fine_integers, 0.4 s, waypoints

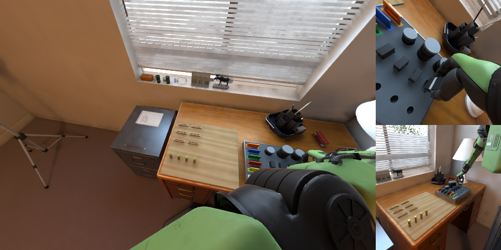R 53 -728 114, -24 1 -97, 81 -55 -21, 34, tips 15 22 124, 23 72 126, 7 71 125, -10 43 56. Base. Head -28 52. Camera 116 -36 812, 54 -29 -79, -47 -88 0
5304,-72838,11397,-26380,-14262,3124,3448,1484,2165,12443,2343,7164,12572,663,7063,12519,-1014,4269,5583,0,0,0,-4877,9067

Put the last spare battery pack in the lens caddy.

5406,-72767,10588,-26756,-14052,3896,1891,1606,3645,12149,2260,6354,12416,633,6467,12325,-1012,4272,5575,5,0,-16,-4854,9068
